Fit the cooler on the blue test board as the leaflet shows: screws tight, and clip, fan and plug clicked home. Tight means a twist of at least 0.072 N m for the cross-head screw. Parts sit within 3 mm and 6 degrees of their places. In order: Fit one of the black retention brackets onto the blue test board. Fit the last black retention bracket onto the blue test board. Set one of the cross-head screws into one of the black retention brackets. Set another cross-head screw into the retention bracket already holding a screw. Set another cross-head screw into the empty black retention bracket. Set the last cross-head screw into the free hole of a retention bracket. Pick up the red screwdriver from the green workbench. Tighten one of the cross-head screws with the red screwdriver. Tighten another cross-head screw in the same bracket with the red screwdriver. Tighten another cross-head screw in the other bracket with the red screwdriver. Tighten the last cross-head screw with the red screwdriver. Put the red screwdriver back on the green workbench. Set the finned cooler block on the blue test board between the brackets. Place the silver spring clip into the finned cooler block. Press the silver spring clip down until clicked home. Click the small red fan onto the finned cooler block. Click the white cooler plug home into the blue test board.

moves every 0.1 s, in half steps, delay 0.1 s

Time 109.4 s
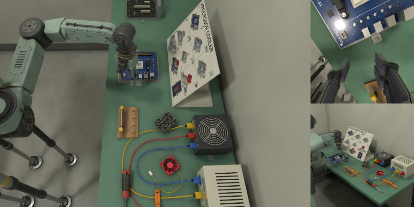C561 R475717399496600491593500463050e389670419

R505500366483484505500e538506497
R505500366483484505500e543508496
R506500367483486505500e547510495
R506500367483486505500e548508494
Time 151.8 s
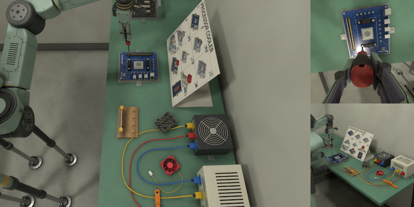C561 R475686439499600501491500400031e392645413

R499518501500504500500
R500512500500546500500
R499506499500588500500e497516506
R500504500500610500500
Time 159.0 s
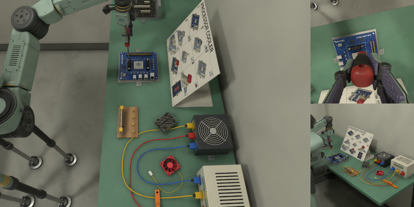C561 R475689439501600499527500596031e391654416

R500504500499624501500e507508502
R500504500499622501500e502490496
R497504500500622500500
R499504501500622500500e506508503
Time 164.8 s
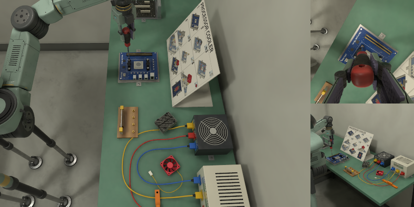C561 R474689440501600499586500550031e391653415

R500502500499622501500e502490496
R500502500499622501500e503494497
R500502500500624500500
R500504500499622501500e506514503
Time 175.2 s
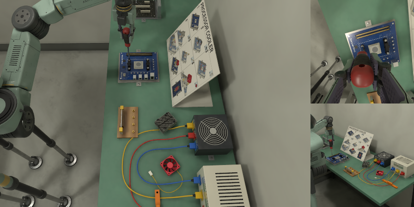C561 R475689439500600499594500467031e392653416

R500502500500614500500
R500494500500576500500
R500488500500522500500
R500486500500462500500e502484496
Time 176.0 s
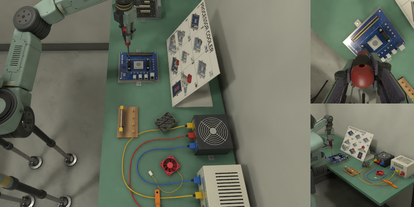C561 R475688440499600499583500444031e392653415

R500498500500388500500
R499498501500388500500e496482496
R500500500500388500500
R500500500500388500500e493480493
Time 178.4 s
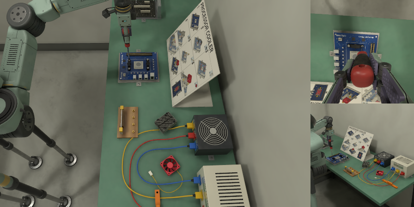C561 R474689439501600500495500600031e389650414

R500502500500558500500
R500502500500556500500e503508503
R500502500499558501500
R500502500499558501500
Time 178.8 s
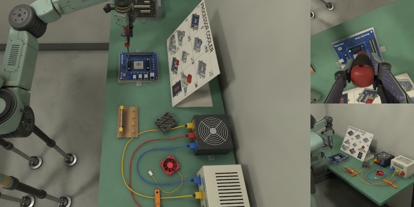C561 R474689439501600499536500593031e390651415

R500502500500558500500e506508503
R500502500500558500500
R500502500500558500500
R500502500500556500500e506506503
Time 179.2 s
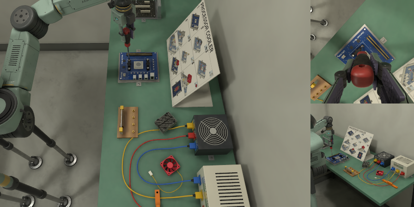C561 R475689439501600499571500571031e391653415

R500502500500556500500
R500502500500556500500
R500502500499558501500e503506500
R500500500500484500500
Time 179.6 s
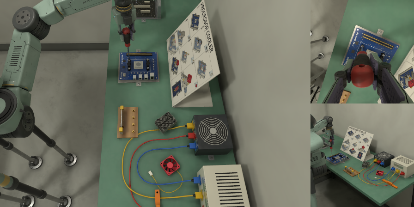C561 R475689439500600499593500538031e391655416

hold
R500500500
hold
hold
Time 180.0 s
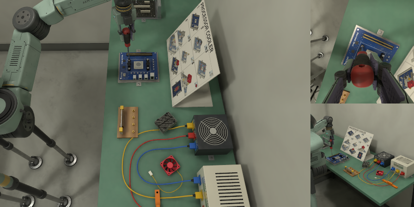C561 R475689439500600499590500544031e391655416

R500502500500524500500
R500502500500542500500e499494499
R500504500500534500500
hold
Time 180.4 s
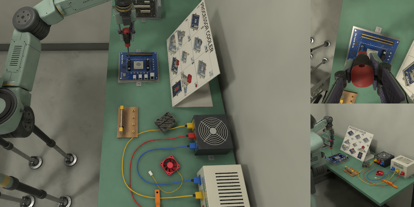C561 R475689439500600499596500527031e391654416

hold
hold
R504490502500490500500
R507480502500474500500
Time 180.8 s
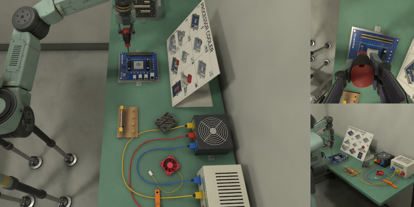C561 R475689439500600499597500525031e391654416

R513476499500438500500e513476491
R516484499500406500500e513474491
R520488501500388500500e516476491
R521492502500384500500e516478491
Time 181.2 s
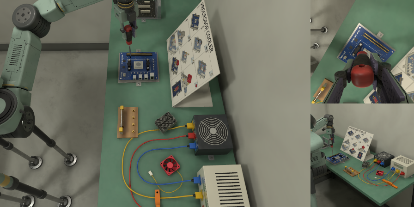C561 R477686440501600499573500568031e394650414

R523492501500380500500e519478488
R521492500500382500500e520480490
R523492501500382500500e519480488
R523492501501382499500e519480488
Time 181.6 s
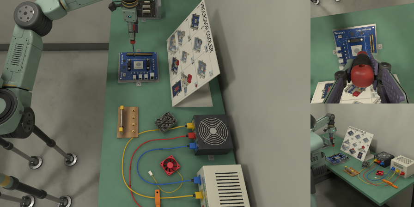C561 R482684440501600499498501600031e398646412

R520496501501384499500e520494495
R520498501500384500500e523504498
R523498501499384499500e526500495
R523500501500384500500e523492490
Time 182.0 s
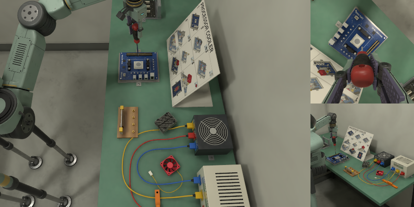C561 R486683440501600501424500565031e402644411

R521500500500382500500e525488488
R520502501500382500500e525488488
R523502501500382500500e526488487
R521502502501386499500e525488488
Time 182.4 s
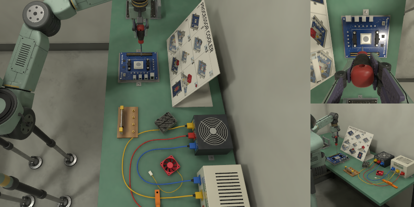C561 R491684440500600501401500487031e407642409

R521504500501384499500e525490488
R520506501500386500500e526496487
R521506500500384500500e529496487
R521506500500390500500e527496488
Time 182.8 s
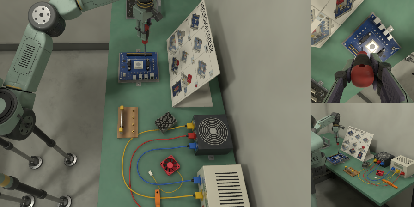C561 R495685441499600501443500418031e413641406

R517504501501410499500
R511502501501434499500
R506502500500464500500
R503500500500488500500
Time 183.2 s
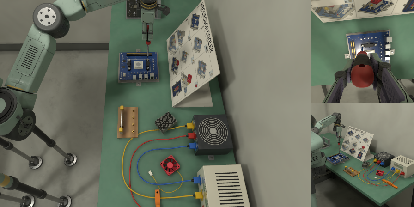C561 R498686441499600501497501400030e417640404

hold
R500498500500500500500
hold
R500500500
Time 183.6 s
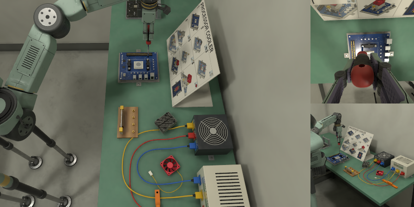C561 R499685441499600501500501400030e418640404

R497502500500498500500
R497506500500492500500
R496510498499486501500
R499516499
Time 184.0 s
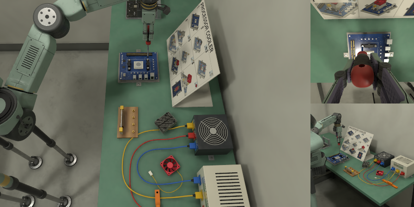C561 R498686441499600500504500400030e418640404

R500518500499504499500
R500512500499544499500e493504504
R499506499500586500500e496506504
R500506500500610500500
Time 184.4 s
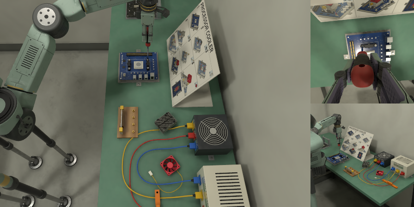C561 R498688440499600500486500401031e417641405

R500506500499616501500e500516508
R499506501499618501500
R500506500499618501500e495514507
R500506500499618501500
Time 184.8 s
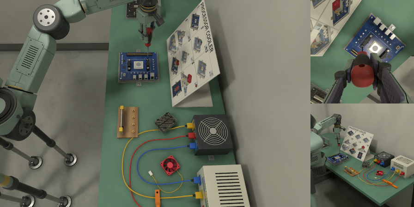C561 R498688440499600501419500442031e416643406

R500506500499616501500e500512506
R500504500500616500500
R500504500500616500500e498512507
R500504500499616501500
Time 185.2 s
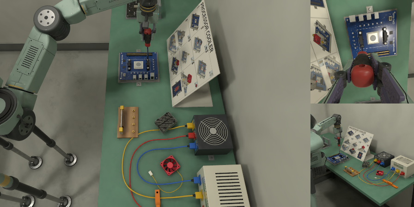C561 R498689440500600502402500520031e415646408

R500504500499618501500e498512504
R499504501500616500500
R499504501500616500500e500510506
R500504500499616501500
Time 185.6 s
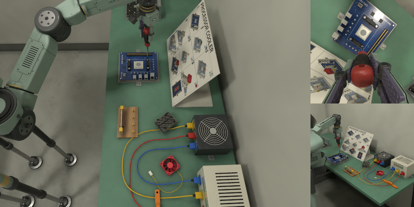C561 R498689440501600501449500586031e415648409

R500504500499614501500e504510502
R500504500499616501500
R500504500497616500500
R500504500499618501500e504510502
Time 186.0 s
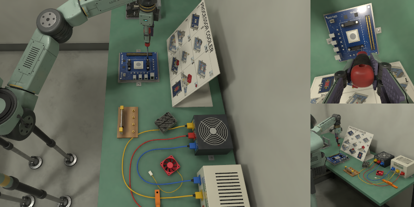C561 R498689440501600500528500596031e415650410

R500504500500616500500
R500504500500614500500e504506502
R500504500499616501500
R500504500499614501500e507506499
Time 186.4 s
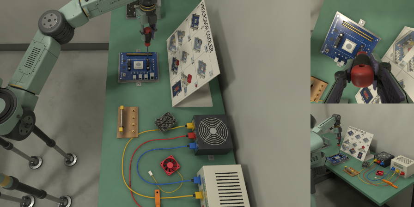C561 R498689441501600499589500545030e416652410

R500504500499616501500
R500504500499616501500
R500504500499616501500e504506499
R499504499499616501500
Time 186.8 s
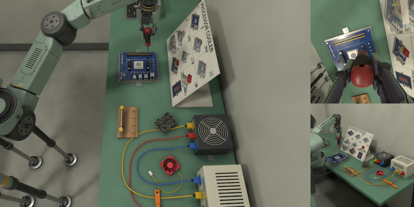C561 R498689441499600499594500465030e418654410

R499504499499608501500
R500504500499572501500e504502499
hold
hold
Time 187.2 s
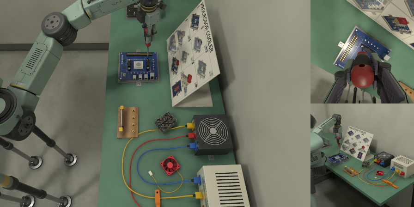C561 R498689441499600500556500417030e418654410

hold
R499496499
R499490499499492501500
R499488499500452500500
R500492500500408500500e500492497
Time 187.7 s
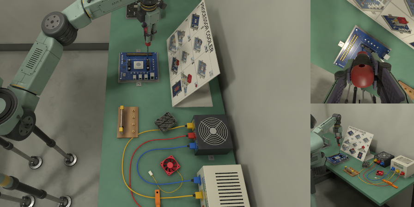C561 R498688440499600499560500420031e418654410

R501498501500384500500e494492497
R500500500500378500500
R500500500500380500500
R499498501500378500500e494492500
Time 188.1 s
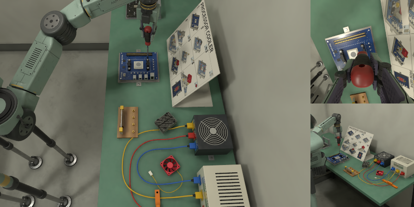C561 R498687440500600499599500489031e418653409

R499498501500378500500
R500498500500378500500e493490498
R500500500500378500500
R500500500500380500500e497490500
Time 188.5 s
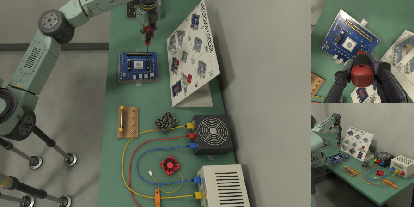C561 R498687440501600499573500569030e417651409

R500500500500378500500
R499500499500378500500e496488498
R499500499500378500500
R500498500500380500500e499486496
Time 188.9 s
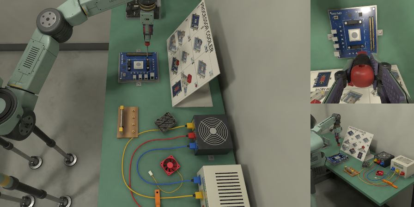C561 R498687440501600500495500600030e416650409

R500500500500376500500
R500500500500378500500e500486494
R500500500500380500500
R501498499500380500500e502486493
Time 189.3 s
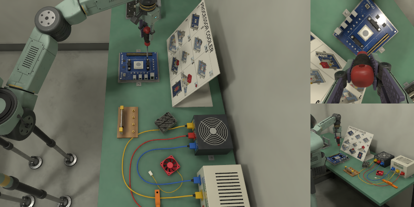C561 R498687441500600501420500560030e415647408

R501500499500378500500
R500500500500376500500e502486493
R500500500500378500500
R500500500500386500500
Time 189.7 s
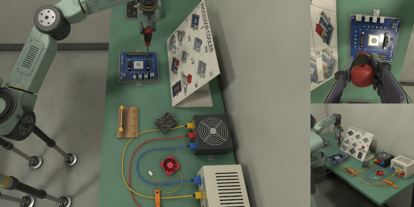C561 R498687440499600501402500478030e416645407

R500506500500426500500e500494497
R499514501500478500500
R499510501500542500500
R500506500500592500500
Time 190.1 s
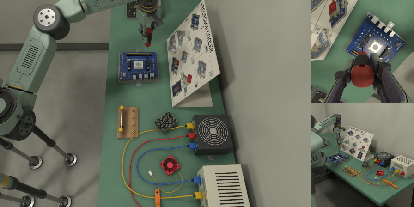C561 R498689440499600501418500443031e416644407

R500504500500616500500e495512507
R500504500499620501500
R500504500499622501500e498512504
R500504500499626501500
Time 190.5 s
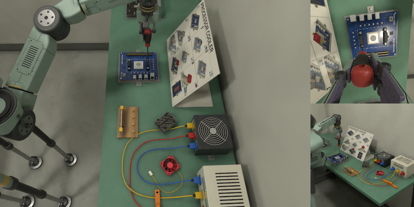C561 R498689440500600501402500519030e415646408

R500504500500626500500e497512506
R500504500500622500500
R500504500499622501500e503512503
R500504500499622501500
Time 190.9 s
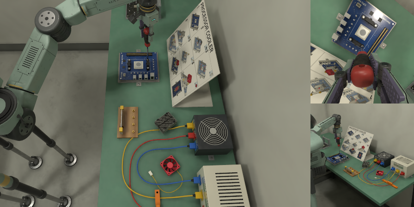C561 R498689440501600501453500588030e415649409

R499504501499620501500e503512503
R499504501500624500500
R500504500500622500500e503510503
R500504500500622500500
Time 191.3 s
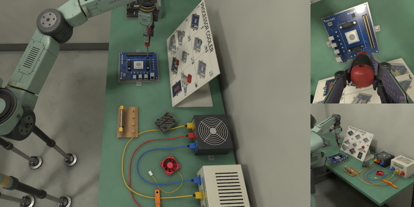C561 R498689441501600500536500593030e415651410

R500504500499622501500e507508499
R500504500499624501500
R500504500500622500500e507508502
R500504500500624500500
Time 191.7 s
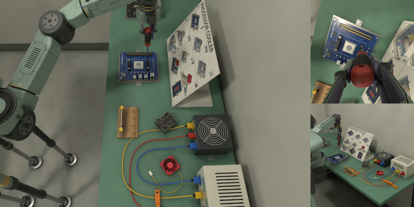C561 R498689441500600499595500533030e417653410

R500504500499622501500e507508499
R500504500499622501500
R500504500500620500500e504506502
R500504500500616500500
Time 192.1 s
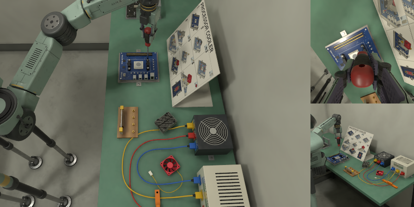C561 R498689441499600499586500449030e418654410

R500496500499574501500
R500490500499522501500
R500488500500458500500e502486496
R500492500500408500500e496486496
